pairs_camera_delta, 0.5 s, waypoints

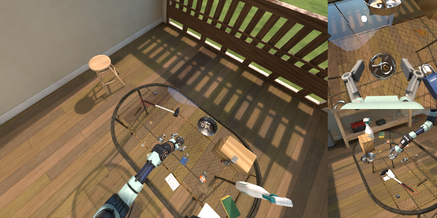R 120 232 797, 61 -4 79, 51 79 -34, 90. Base. Camera 842, 0 -40 -92

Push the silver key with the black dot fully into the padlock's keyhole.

position x=-30 y=-14 z=-40 rotation rx=+0.1 ry=+0.2 rz=-0.7 grip=-40 | base forward=+0 left=+0 turn_left=+0.0
